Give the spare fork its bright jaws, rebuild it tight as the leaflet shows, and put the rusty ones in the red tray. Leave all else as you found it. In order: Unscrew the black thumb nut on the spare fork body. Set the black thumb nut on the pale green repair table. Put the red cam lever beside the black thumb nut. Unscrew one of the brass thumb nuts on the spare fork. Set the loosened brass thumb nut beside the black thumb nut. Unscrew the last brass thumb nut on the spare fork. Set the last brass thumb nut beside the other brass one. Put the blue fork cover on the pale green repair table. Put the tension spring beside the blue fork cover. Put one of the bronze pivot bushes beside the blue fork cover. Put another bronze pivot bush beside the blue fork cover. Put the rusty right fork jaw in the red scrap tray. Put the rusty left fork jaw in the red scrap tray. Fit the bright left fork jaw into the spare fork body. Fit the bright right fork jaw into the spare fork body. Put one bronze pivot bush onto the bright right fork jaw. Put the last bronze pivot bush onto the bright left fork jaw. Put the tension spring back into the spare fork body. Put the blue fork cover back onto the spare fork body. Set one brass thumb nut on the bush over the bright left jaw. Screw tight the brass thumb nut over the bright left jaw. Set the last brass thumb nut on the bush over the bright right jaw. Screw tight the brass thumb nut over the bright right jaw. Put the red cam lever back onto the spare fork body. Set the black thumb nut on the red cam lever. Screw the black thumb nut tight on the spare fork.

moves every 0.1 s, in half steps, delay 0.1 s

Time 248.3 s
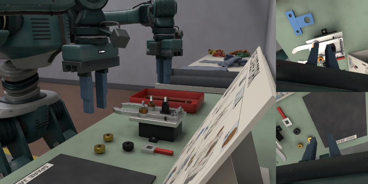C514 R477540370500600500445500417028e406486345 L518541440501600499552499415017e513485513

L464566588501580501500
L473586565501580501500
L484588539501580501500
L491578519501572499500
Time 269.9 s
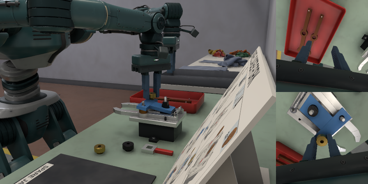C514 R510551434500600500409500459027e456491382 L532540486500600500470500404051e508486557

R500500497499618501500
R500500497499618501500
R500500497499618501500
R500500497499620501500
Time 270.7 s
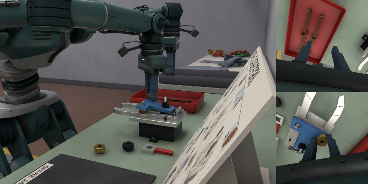C514 R510551434501600500479500598027e456491381 L532540486500600500470500404051e508486557

R499502499500618503500
R499502499499618501500
R500502500499620501500
R500502500499620501500
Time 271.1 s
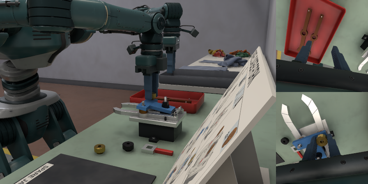C514 R510551434500600500563500578027e456491382 L532540486500600500470500404051e508486557

R500502500499618501500
R499502499499618501500
R499502499499610501500
R500500500499568501500
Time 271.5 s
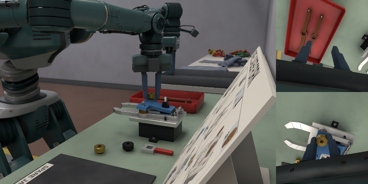C514 R510551434500600500600500499026e456490382 L532540486500600500470500404051e508486557

R500500500499524501500
hold
hold
R500500500501450501511
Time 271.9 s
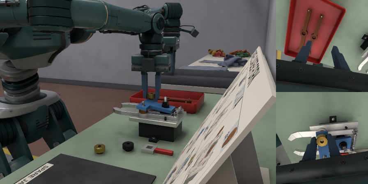C514 R510551434500600500595500469026e456490382 L532540486500600500470500404051e508486557

R500500500501402501500
R500500500500384500500
R500500500500382500500
R500500500500382500500
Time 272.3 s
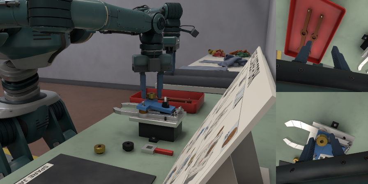C514 R510551434500600500596500526037e456491382 L532540486500600500470500404051e508486557

R500500500500382500500
R500500500501382499500
R500500500501382499500
R500500500500382500500
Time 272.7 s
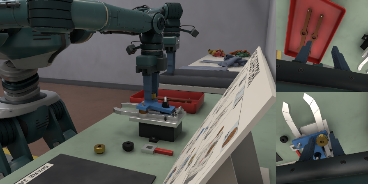C514 R510551434500600500540500592037e456491382 L532540486500600500470500404051e508486557

R500500500500380500500e503494500
R500500500500382500500
R499500499500382500500
R500500500503382500500
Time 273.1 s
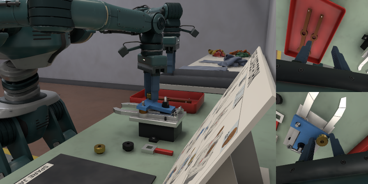C514 R510551434500600500454500589037e456491382 L532540486500600500470500404051e508486557

R500500500503382500500
R500500500500382500500
R500500500500382500500
R500500500501382499500
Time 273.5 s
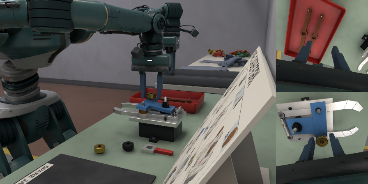C514 R510551434500600500402500519037e456491382 L532540486500600500470500404051e508486557

R500500500501382499500
R501500499500382500500
R500500500500382500500
R500500500500382500500
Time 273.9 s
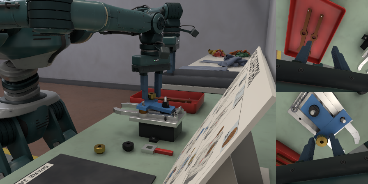C514 R510551433500600500423500436037e456491382 L532540486500600500470500404051e508486557

R500500500500382500500
R500500500500382500500
R500500500503390500500
R500500500501430501500
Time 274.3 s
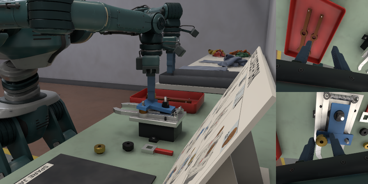C514 R510551434500600500501500400037e456492382 L532540486500600500470500404051e508486557

R500500500500476500500
hold
hold
R500500500500500500482
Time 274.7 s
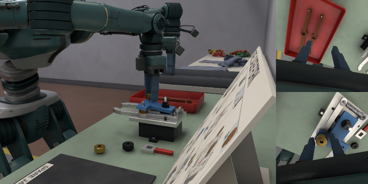C514 R510551434500600500532500405037e456492382 L532540486500600500470500404051e508486557

hold
hold
hold
R501500499500508500500
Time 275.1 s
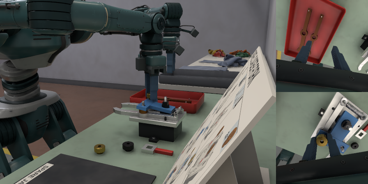C514 R510551434500600500532500405027e456492382 L532540486500600500470500404051e508486557

R501500499500550500500
R501500499500594500490
R501500499499614501500
R501500499499618501500e501492501
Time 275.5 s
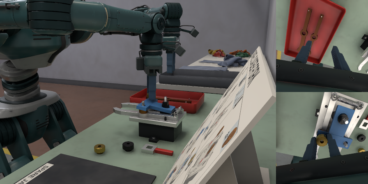C514 R510551434500600500496500400027e456492382 L532540486500600500470500404051e508486557

R501500499497620500500
R501500499497618500500
R501500499497618500500
R501500499499618501500
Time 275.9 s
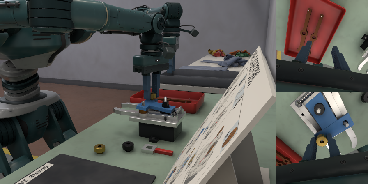C514 R510551434500600500420500440027e456491382 L532540486500600500470500404051e508486557

R501500499499618501500
R501500499499620501500
R501500499499620501500
R501500499499618501500
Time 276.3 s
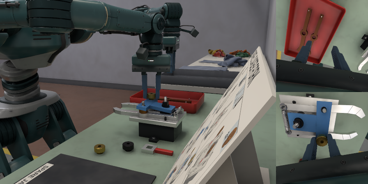C514 R510551434500600501403500525027e456491382 L532540486500600500470500404051e508486557

R501500499499618501500
R500500500499618501500
R500500500499618501500
R500500500499618501500
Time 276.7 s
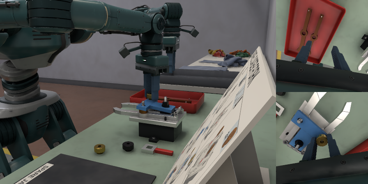C514 R510551434500600500458500591026e456491382 L532540486500600500470500404051e508486557

R500500500499618501500
R500500500500618500500
R500500500500618500500
R500500500499618501500
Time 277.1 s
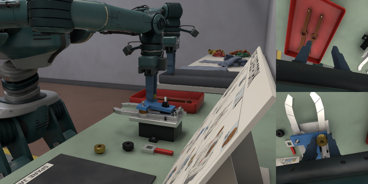C514 R510551434500600500544500590026e456491382 L532540486500600500470500404051e508486557

R500500500499618501500
R500500500499618501500
R501500501499618501500
R501500501499612501500e503494503
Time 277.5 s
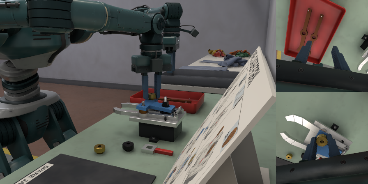C514 R510552434500600500598500522026e456491382 L532540486500600500470500404051e508486557

R501500501500570500500
R501500501500524500500
hold
hold
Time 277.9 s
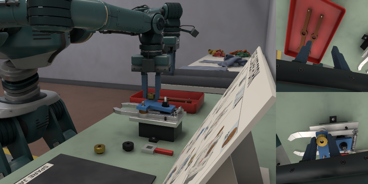C514 R510552434500600500595500469026e456490382 L532540486500600500470500404051e508486557

R501500501500450500511
R501500501500400500500
R500500500500382500500
R500500500500382500500
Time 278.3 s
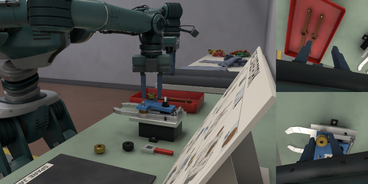C514 R510552434500600500600500505037e456491382 L532540486500600500470500404051e508486557

R500500500500382500500
R500500500500382500500
R500500500500382500500
R500500500500382500500
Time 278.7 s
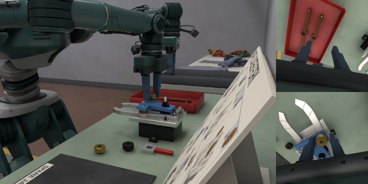C514 R510551434500600500559500581037e456491382 L532540486500600500470500404051e508486557

R500500500500382500500
R500500500500382500500
R500500500501382501500
R500500500501382501500
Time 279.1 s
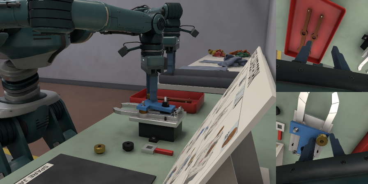C514 R510551434500600500474501597037e456491382 L532540486500600500470500404051e508486557

R500500500501382499500
R500500500501382499500
R500500500500382500500
R500500500500382500500
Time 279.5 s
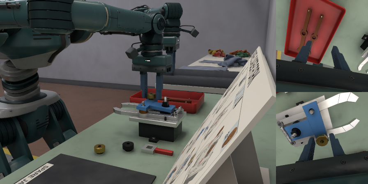C514 R510551434500600500409500541037e456492382 L532540486500600500470500404051e508486557

R500500500500382500500
R500500500500382500500
R500500500500382500500
R500500500501382501500
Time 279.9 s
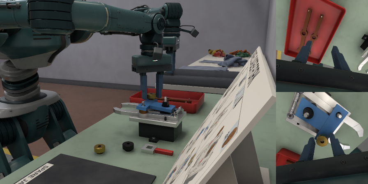C514 R510552434500600499411500455037e456492382 L532540486500600500470500404051e508486557

R500500500501382501500
R500500500501382499500
R500500500501382499500
R500500500500390500500
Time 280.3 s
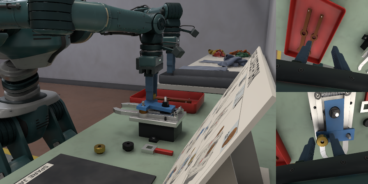C514 R510552434500600500479500402037e456492382 L532540486500600500470500404051e508486557

R500500500500430500500
hold
R500500500500496500500
hold
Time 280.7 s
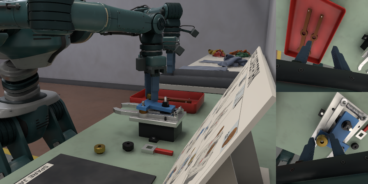C514 R510552434500600500532500405037e456492382 L532540486500600500470500404051e508486557

hold
R500500500500502500482
hold
R500500500500500500500
R500500500
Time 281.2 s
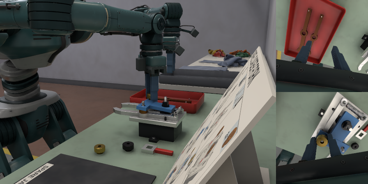C514 R510552434500600500532500405027e456492382 L532540486500600500470500404051e508486557

R500500500500508500500
R500500500500550500500e500492500 Le500502500
R500500500500594500490
R500500500500614500500
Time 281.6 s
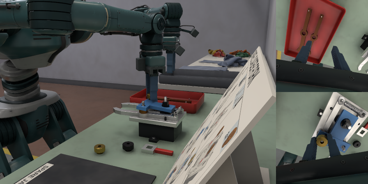C514 R510552434500600500516500401027e456491382 L532540486500600500470500404051e508486557

R500500500500618500500
R500500500499618501500
R500500500499618501500
R500500500500618500500
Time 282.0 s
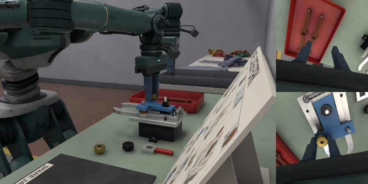C514 R510552434500600500435500424027e456491382 L532540486500600500470500404051e508486557

R501500501500618500500
R501500501499618501500
R501500501499618501500
R501500501500618500500
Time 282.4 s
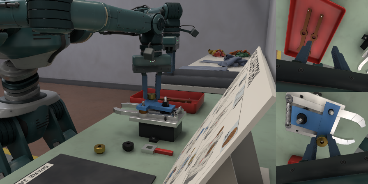C514 R510552434500600500400500503027e456491382 L531540486500600500470500404051e508486557

R501500501500618500500
R501500501500618500500
R501500501500618500500
R503500500500620500500
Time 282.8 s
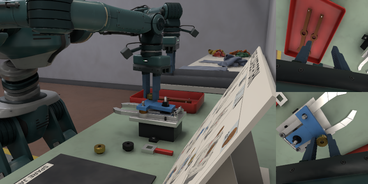C514 R510552434500600500439500579027e456491382 L532540486500600500470500404051e508486557

R503500500499620501500
R503500500499618501500
R503500500500618500500e501492501 Le500502500
R503500500499618499500
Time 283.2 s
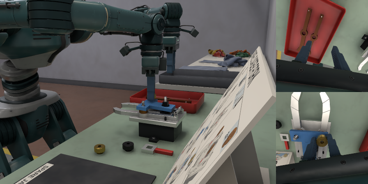C514 R510552434500600500524500597027e456492382 L532540486500600500470500404051e508486557

R503500500499618499500
R503500500499618501500
R501500499499618501500
R501500499499620501500
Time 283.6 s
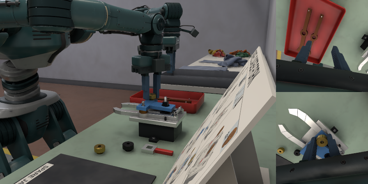C514 R510552434500600500590500543027e456491382 L532540486500600500470500404051e508486557

R501500499499612501500
R501500499499568501500
R501500499499524501500
hold
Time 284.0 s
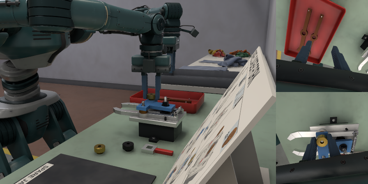C514 R510552434500600500596500471026e456490382 L532540486500600500470500404051e508486557

hold
R501500499500450500511
R501500499500400500500
R500502500500382500500
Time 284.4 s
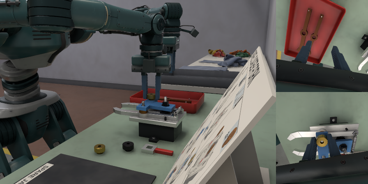C514 R510552434500600500598500483031e456490382 L532540486500600500470500404051e508486557

R499500501500382500500
R500500500500382500500
R500500500500382500500
R500500500500382500500
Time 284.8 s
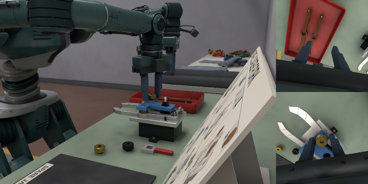C514 R510552434500600500576500566037e456491382 L532540486500600500470500404051e508486557

R500500500500382500500
R500500500500382500500
R500500500501382499500
R500500500501382499500
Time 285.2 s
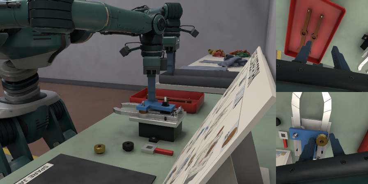C514 R510552434500600500497500600037e456491382 L532540486500600500470500404051e508486557

R500500500500382500500
R500500500500382500500
R500500500500382500500
R499500499500382500500
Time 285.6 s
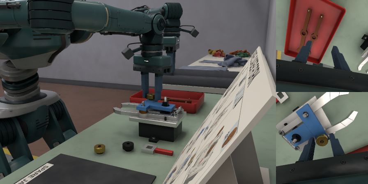C514 R510552434500600500420500560037e456492382 L532540486500600500470500404051e508486557

R500500500501382501500
R500500500501382501500
R500500500500382500500
R500500500501382499500
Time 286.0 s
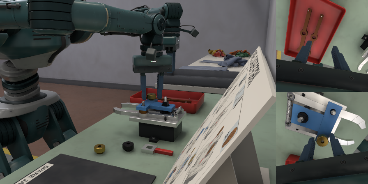C514 R510552434500600500403500476037e456492382 L532540486500600500470500404051e508486557

R500500500501382499500
R500500500500382500500
R500500500500382500500
R500500500500382500500
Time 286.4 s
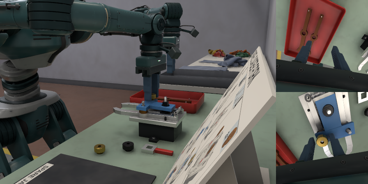C514 R510552434500600500458500409037e456492382 L532540486500600500470500404051e508486557

R500500500500390500500
R500500500500430500500
hold
R500500500500496500500
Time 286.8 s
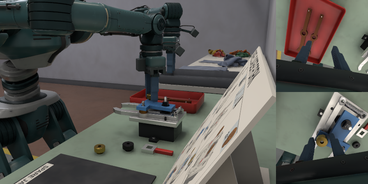C514 R510552434500600500530500405037e456492382 L532540486500600500470500404051e508486557

hold
hold
R500500500500502500482
hold
R500500500500500500500
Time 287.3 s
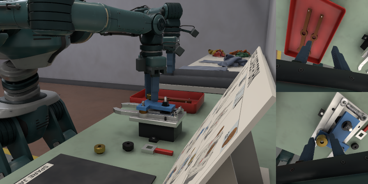C514 R510552434500600500532500405033e456492382 L532540486500600500470500404051e508486557

hold
R500500500500508500500
R500500500500548500500e501490499
R500500500500592500490
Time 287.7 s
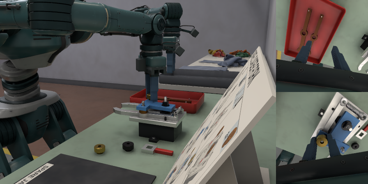C514 R510552434500600500529500404027e456492382 L532540486500600500470500404051e508486557

R500500500500612500500
R500500500500614500500
R500500500500614500500
R500500500499616501500
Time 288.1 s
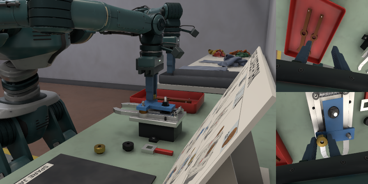C514 R510552434500600500455500411027e456491382 L532540486500600500470500404051e508486557

R500500500499616501500
R501500501499616501500
R501500501500616500500
R501500501500616500500
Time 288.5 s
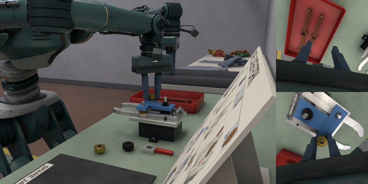C514 R510552434500600500403500477027e456491382 L532540486500600500470500404051e508486557

R501500501499616501500
R501500501499616501500
R501500501500616500500
R501500501500616500500
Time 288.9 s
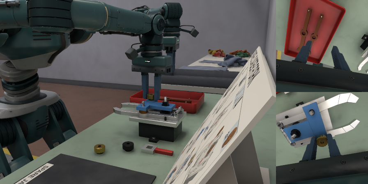C514 R510552434500600500420500560027e456491382 L532540486500600500470500404051e508486557

R503500500500616500500
R503500500500616500500
R503500500500616500500
R503500500500616500500
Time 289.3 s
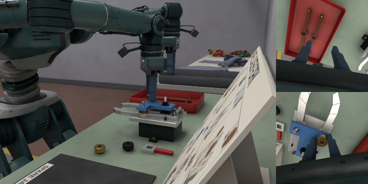C514 R510552434500600500494500600027e456491382 L532540486500600500470500404051e508486557

R503500500500616500500
R503500500499616501500
R503500500499616501500
R501500499497608500500
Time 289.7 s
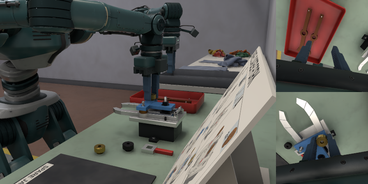C514 R510552434500600500573500569027e456491382 L532540486500600500470500404051e508486557

R501500499499568499500
R501500501500526500500
hold
hold
